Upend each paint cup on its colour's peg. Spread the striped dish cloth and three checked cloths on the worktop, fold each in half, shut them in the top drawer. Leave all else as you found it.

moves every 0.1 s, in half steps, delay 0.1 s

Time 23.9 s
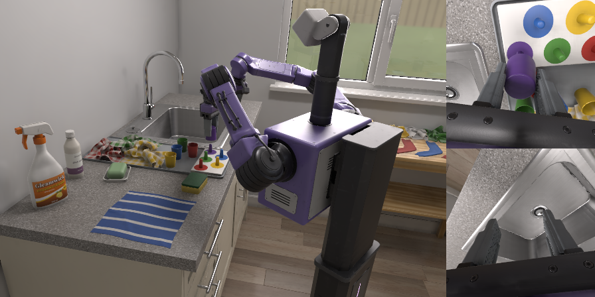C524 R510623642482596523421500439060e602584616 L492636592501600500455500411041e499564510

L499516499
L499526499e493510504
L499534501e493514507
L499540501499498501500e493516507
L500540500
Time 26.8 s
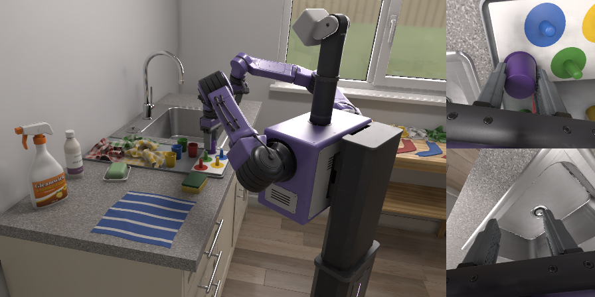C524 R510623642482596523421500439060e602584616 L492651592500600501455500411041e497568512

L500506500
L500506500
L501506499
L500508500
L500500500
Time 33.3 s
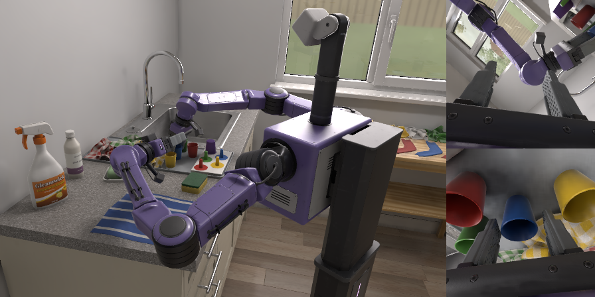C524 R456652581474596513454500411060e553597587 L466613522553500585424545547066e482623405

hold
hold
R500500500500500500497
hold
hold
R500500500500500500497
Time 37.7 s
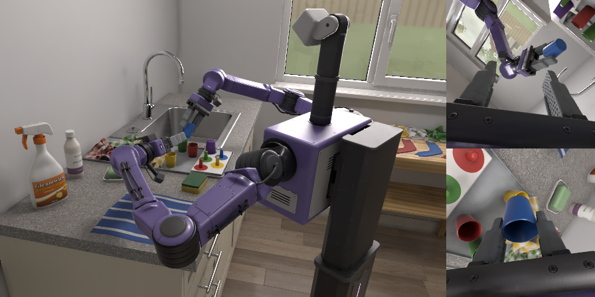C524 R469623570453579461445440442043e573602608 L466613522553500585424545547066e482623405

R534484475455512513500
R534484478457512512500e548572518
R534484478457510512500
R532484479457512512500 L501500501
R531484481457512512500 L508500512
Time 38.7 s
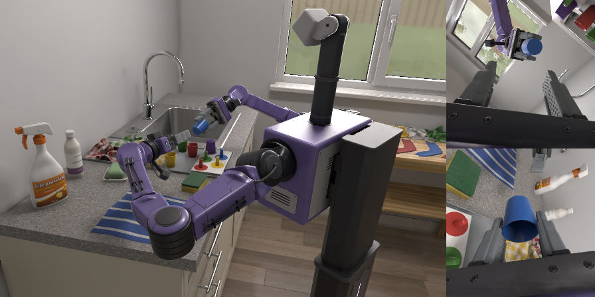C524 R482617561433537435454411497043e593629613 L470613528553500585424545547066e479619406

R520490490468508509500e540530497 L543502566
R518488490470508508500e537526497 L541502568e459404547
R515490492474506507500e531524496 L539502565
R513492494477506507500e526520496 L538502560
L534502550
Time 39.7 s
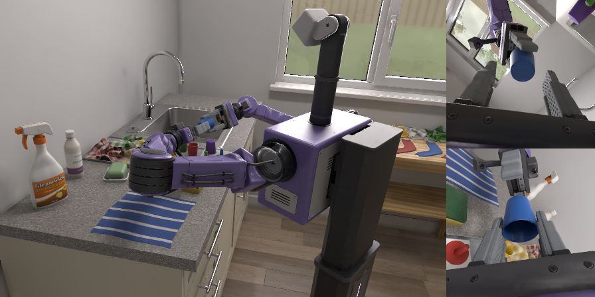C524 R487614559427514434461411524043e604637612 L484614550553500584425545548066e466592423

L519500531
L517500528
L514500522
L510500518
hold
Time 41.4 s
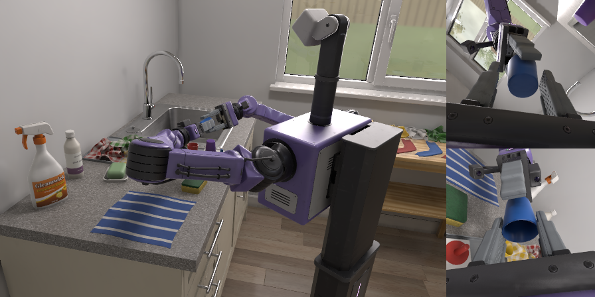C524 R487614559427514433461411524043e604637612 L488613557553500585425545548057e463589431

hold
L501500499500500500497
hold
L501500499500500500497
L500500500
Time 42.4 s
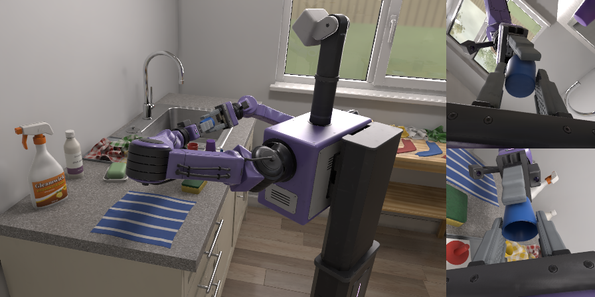C524 R487614559427514433461411524043e604637612 L488614557553500585425546548042e463589431

hold
L500498500500500500497
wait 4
R500500500500500500517
hold
hold
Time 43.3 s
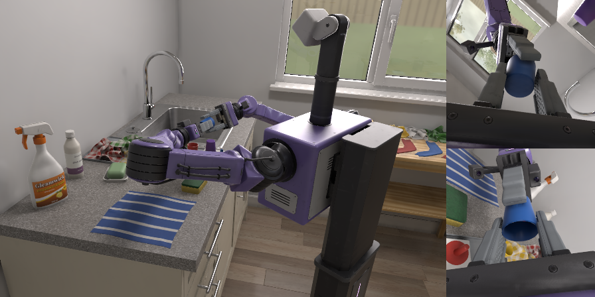C524 R487614559427514433461411524043e604637612 L488613557553500585425546548040e463589431

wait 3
R507500507
R515500516e519492507
R522500528e535484512
R529500539499500501500e540482512
R533500546e545482511
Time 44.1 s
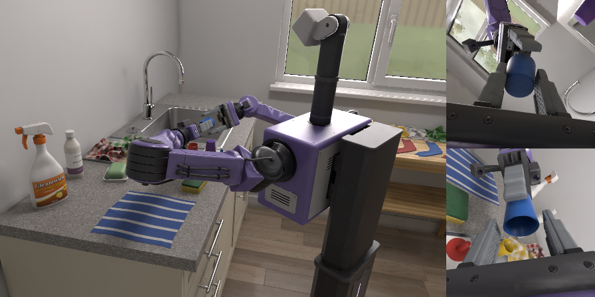C524 R489614561427514433461411524060e606636613 L488613557553500585425546548040e463589430

R534500550e547480511 L501502501499500501500
R532500552e545474511 L501502501493498501500
R527500551e539472511 L501504504487494501500
R521502551506500498500 L501502504480488499500
R517504552512498492500 L502504506477486499500
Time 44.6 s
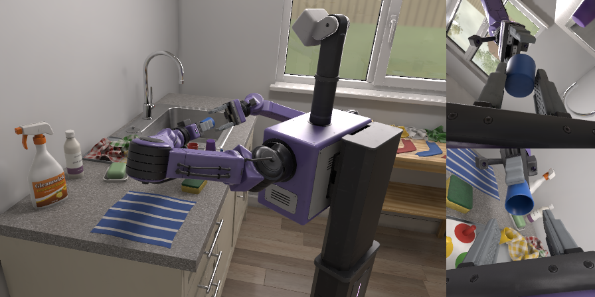C524 R495614571427513433462411524060e616632615 L488614558552502585424547545040e463588430

R512506553519498488500 L502504506475484498500
R511506554523498487500 L504506507472484498500
R509508559525498486500 L504508507469484498500
R511508560528498486500 L502508509467482499500
R512510562531498483500 L504508507465482499500
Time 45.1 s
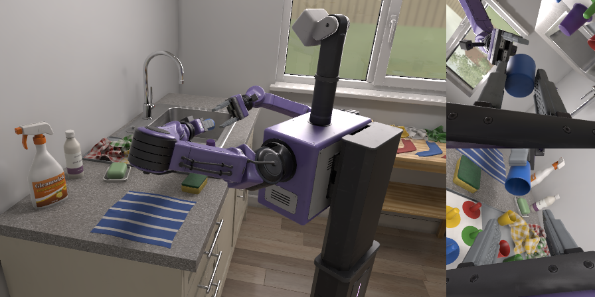C524 R498616582429526435456411513060e618625617 L489615559543518588421554528040e466580430

R512510562532498482500 L502508509465480499500
R513510563534498481500 L504508507463478498500
R512510564535498479500 L504508507462478499500
R513510566538498480500 L504508507462478499500
R513510566538498480500 L504508507460478500500
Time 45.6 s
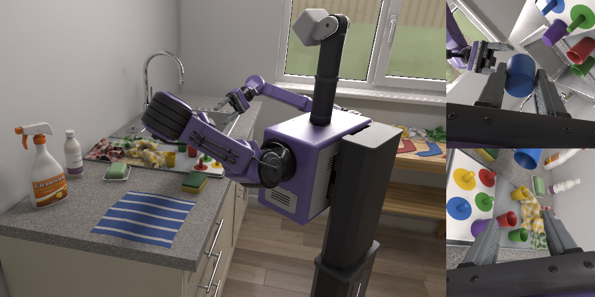C524 R500618595435549442445417493060e616616619 L490617561531540586419559502040e475562436

R513510566538498480500 L505508509459478499500
R513510566540498478500 L507508507459478499500e594418564
R513510566540498478500 L507508507459478499500e568448552
R513510566541498477500 L505506506460476498500e543470539
R512508564540498478500 L505506506460476498500e537476539
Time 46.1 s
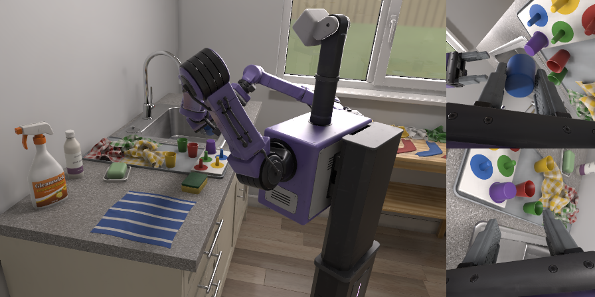C524 R503620609445572458434431471060e612607620 L491618562519564575421555473040e493542449

R512508564541498480500 L505506506462476499500e540476545
R513508563540498478500 L507506507462476499500e546476552
R515506565540498478500 L509506508462476499500e550478557
R513504560538498480500 L509504508463478498500e553482560
R512504559538498480500 L509506508466480498500
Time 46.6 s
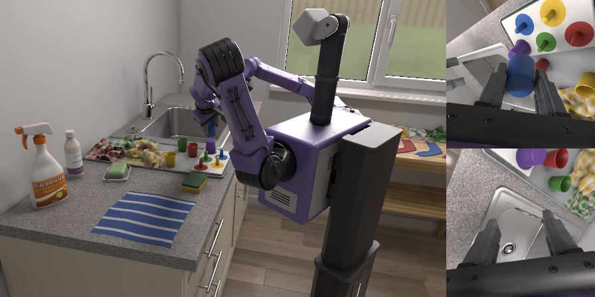C524 R506622622458588480425453453060e608599619 L492620564508582557428545446040e502537458

R510504553537498481500 L512508513469482498500
R511504552535498482500 L516512518469482498500
R510502547532498482500 L518516527469482498500
R510502545531498483500 L521520532469482498500
R507502542529498485500 L522524537470482500500
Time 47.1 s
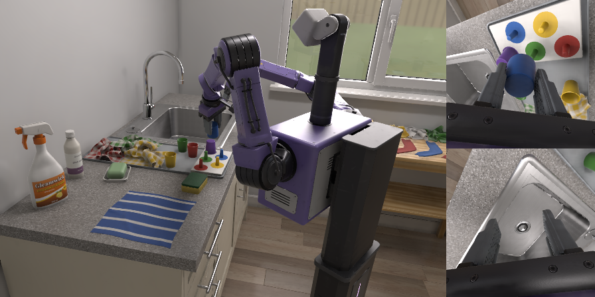C524 R508623633470595503421477443060e605592618 L495622566503593537437530428040e512536472

R506502537528498486500 L523526538470484500500e521524583
R507500532523498487500 L526528538472484498500e505530581
R507498526521498487500 L526530538472484498500e491536577
R505498517 L523532535475484498500e486540571
R502500509507500496500 L522532534476486500500e482542567
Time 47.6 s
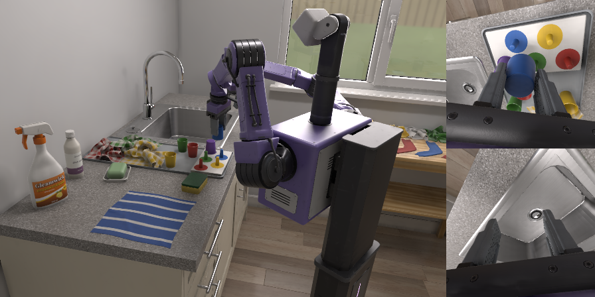C524 R510623641480596520421496439060e602588617 L500627574500599516447514416040e516541490

L517530528479488500500e478542557
R500500500 L514530522482490500500e476540548
L508532512489494499500e473532532
L504536504e479522521
L500540500499498499500e485514513
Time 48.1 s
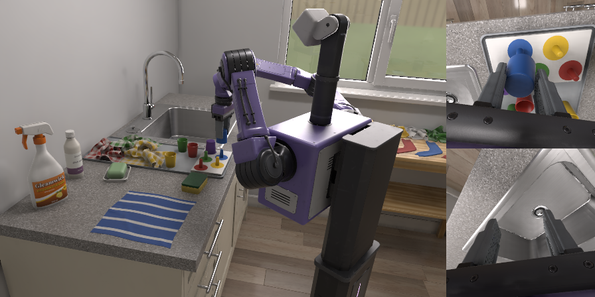C524 R510623642482596523421499439060e602587617 L504633580500600501455500411040e512549501

L500542500
L501544499
L500544500e487514512
L500542500e481516509
L500538500e478516509
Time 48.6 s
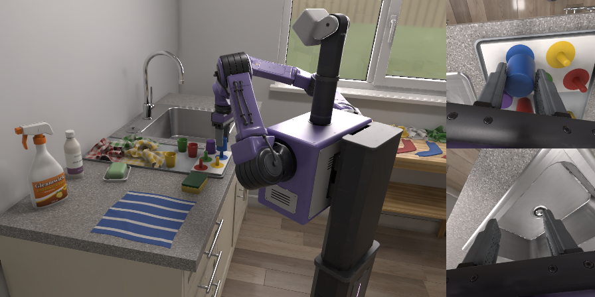C524 R510623642482596523421499439060e602587617 L504642580500600500455500411040e510552504

L500532500e485514508
L500524500
L500516500
hold
hold
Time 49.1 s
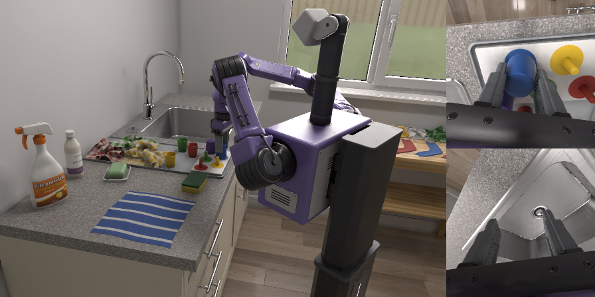C524 R510623642482596523421499439060e602587617 L503649580500600500455500411040e507555506

hold
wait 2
L501502499
hold
L500504500
L500506500
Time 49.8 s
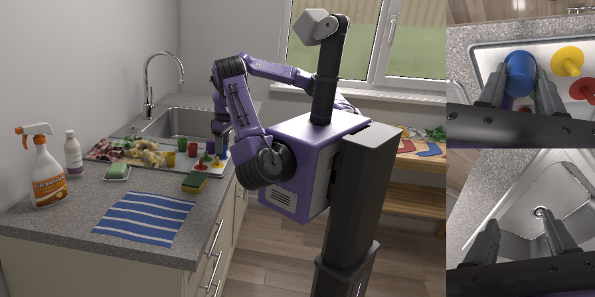C524 R510623642482596523421499439060e602587617 L504649580500600500455500411040e507555506

L500508500
L500508500
L500500500
hold
hold
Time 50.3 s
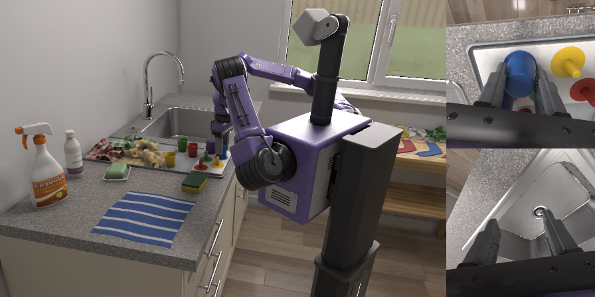C524 R510623642482596523421499439060e602587617 L504650580500600500455500411040e507555506

hold
hold
hold
L500500500500500500514
hold
hold
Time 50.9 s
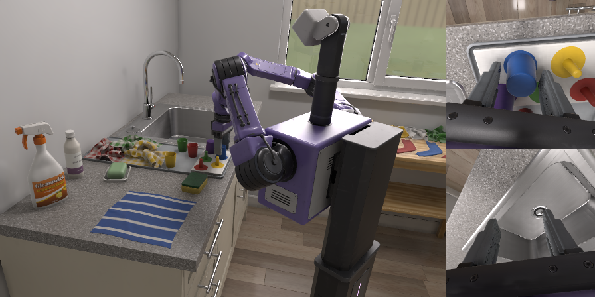C524 R510623642482596523421499439060e602587617 L504650580500600500455500411054e507555506

hold
L500482497
L500466497
L499444499
L500432500
L500426500
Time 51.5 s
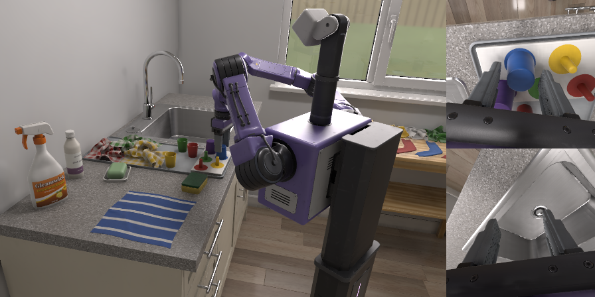C524 R510623642482596523421499439060e602587617 L504646580500600500455500411054e507554505

L499430499501500501500
L492444491504504502500
L483458481511506501500
L472468469517510501500
L461470459523512501500
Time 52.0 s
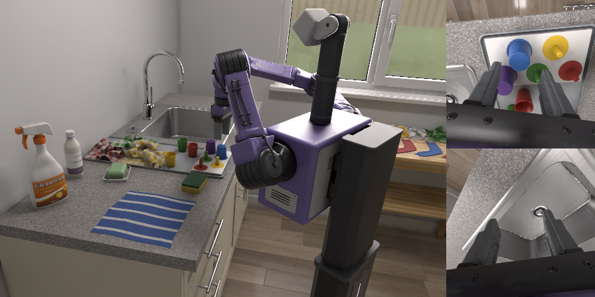C524 R510623642482596523421499439060e602587617 L503633579500600503454502411054e508549499

L455472449525514502500
L450474443527516500500e455472398
L444476437528516502500e449478388
R499500499 L440476433530518503500
R491502492500498500500 L442478431531518502500
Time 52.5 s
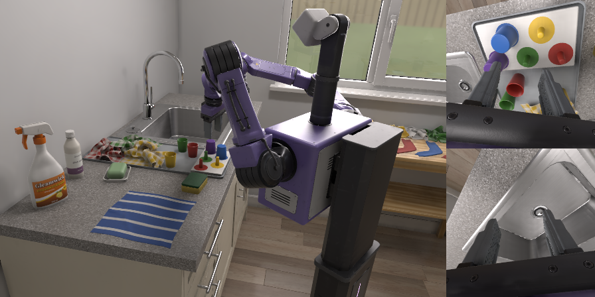C524 R510623642482596523421499439060e602587617 L493627569500598521445517418054e501542480

R483504483 L443478430531518502500
R472506474500496500500 L446480433533518501500
R462508467500494500500 L447482435533518501500
R454510460500492500500 L453484441531518502500
R446510454500492500500 L459486445531518502512e448564381
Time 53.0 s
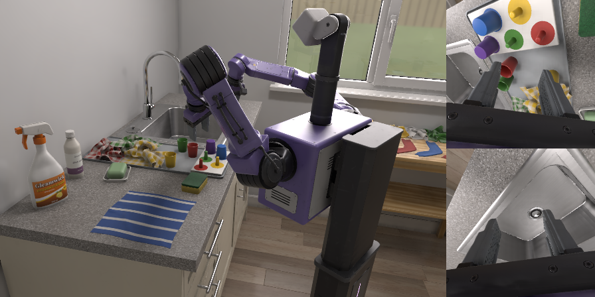C524 R507624639481596522422499437060e598587616 L481622555503590543435534432054e490544454

R441510448500492500500 L470490454530518503500e444580389
R438512445500492500500 L477492462531518502500e441596395
R434514441500490500500 L482492468531518502500e448608402
R430516439501490501500 L483492469533518501500e453622408
R429516438501490501500 L486492469533520501500e458638414
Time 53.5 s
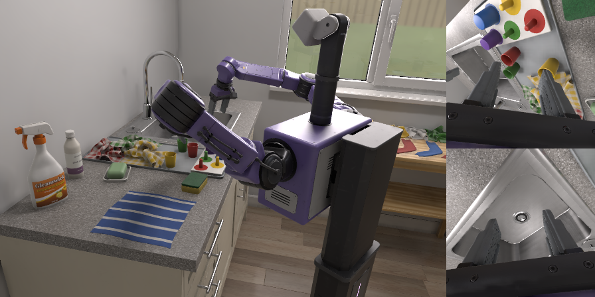C524 R494626628480596521426500433060e588587613 L475620546509579561427547450066e479560430

R427516436501490501500 L488492468534520502500e468652419
R427516436500490500500 L488492468534520502500e479658431
R427518436500490500500 L488492468537520502500e492662443
R429518438500490500500 L486492469537520502500
R431518441500490500500 L488492471535520501500
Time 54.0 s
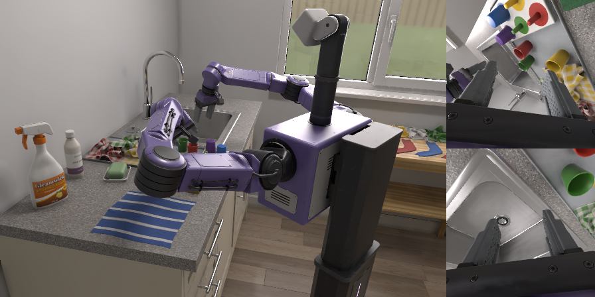C524 R479630616479596520431500428060e574589606 L472618539519562576421556474066e472591414

R437518444501490501500 L489492470535520501500e524616470
R442520447501492501500 L489492470535520501500e530592473
R449520454501492501500 L489492470535520501500e531572478
R453520459500492500500 L490490471534518502500e529558482
R459520466 L492490473534518502500e526544485
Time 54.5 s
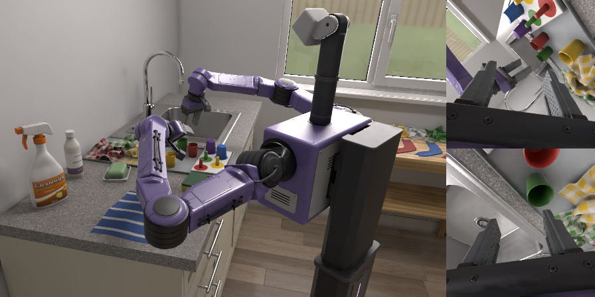C524 R466634604478596519436500423060e562591596 L469617533530541586419558501066e477615408

R468522473499494501500 L492490473534518502500e523534487
R481526482 L493492474533518501500e519530491
R492528491 L493492474531518502500e514524495
R499534499 L496492477528516502500e510516496
R501538501 L494492478527516500500
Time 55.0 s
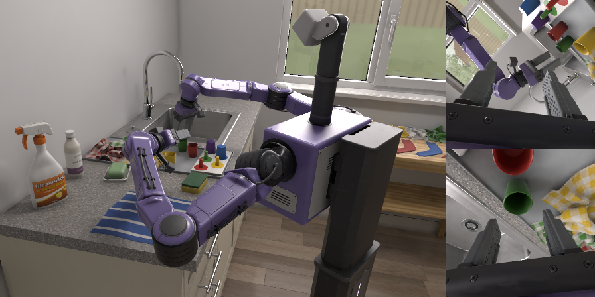C524 R460639599477596518439500421060e556594591 L467615527541520589420555525066e481623405

R501542501 L496494480525514502500
R500540500 L495494483524514500500e500506503
R500540500 L497494484523512501500e499500501
R500538500 L497494487520510501500e496492501
R501532501 L498496491
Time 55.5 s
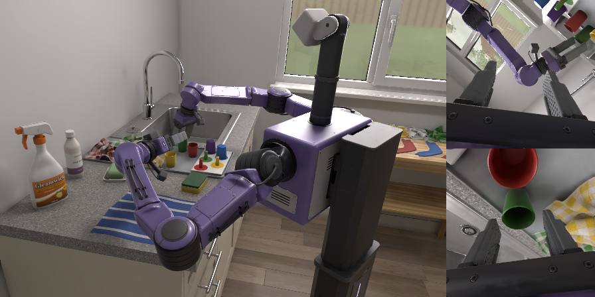C524 R460647599477596518439500421060e557598592 L466614523550505586423548542066e482625405

R500524500 L499498496506504500500
R500516500
hold
hold
hold
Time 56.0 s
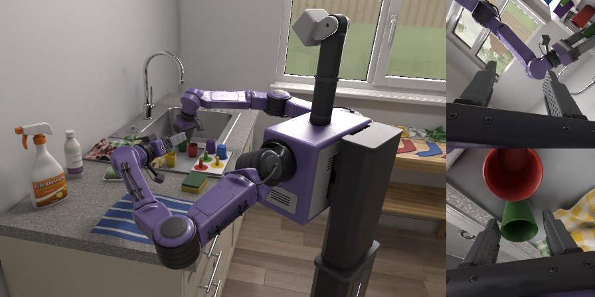C524 R460652599477596518439500421060e557600592 L466613522553500585424545547066e482624405

hold
R501498501500500500497
hold
R500498500500500500497
hold
R500500500500500500497
